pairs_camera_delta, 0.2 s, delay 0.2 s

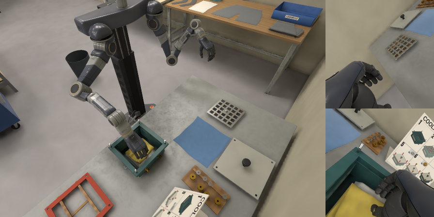R -112 229 917, 8 66 74, 73 47 -50, 23, tips 15 28 125, 21 66 125, 4 66 125, -13 66 122, -27 68 109. L 311 -367 1229, 14 72 68, -59 -49 64, 55, tips 15 -12 124, 21 -81 126, 4 -81 126, -13 -82 122, -28 -85 109. Base. Camera 916, -5 -65 -76

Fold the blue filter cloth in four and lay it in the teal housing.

R: position x=-4 y=-25 z=-25 rotation rx=-0.8 ry=-0.5 rz=-1.9 grip=+1 thumb thumb_x=+0 thumb_y=+0 thumb_z=+0 index index_x=+0 index_y=+1 index_z=+0 middle middle_x=+0 middle_y=+0 middle_z=+0 ring ring_x=+0 ring_y=+0 ring_z=+0 little little_x=+0 little_y=-1 little_z=+0 | L: position x=+0 y=+0 z=+0 rotation rx=-0.1 ry=+0.0 rz=+0.0 grip=+1 thumb thumb_x=+0 thumb_y=+0 thumb_z=+0 index index_x=+0 index_y=+0 index_z=+0 middle middle_x=+0 middle_y=+0 middle_z=+0 ring ring_x=+0 ring_y=+0 ring_z=+0 little little_x=+0 little_y=+0 little_z=+0 | base forward=+0 left=+0 turn_left=+0.0
